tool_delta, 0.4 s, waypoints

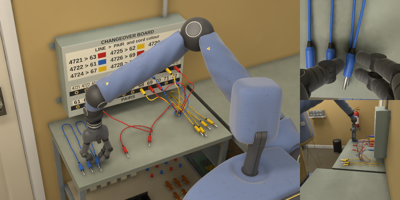R -185 1275 1289, 1 100 0, 90 -1 44, 15, tips 0 -19 177, 15 18 178, -15 18 178. Base. Camera 1312, 2 60 80, 100 -3 0

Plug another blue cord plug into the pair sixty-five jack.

R501499505500492496502t500499500i500501500m500501500
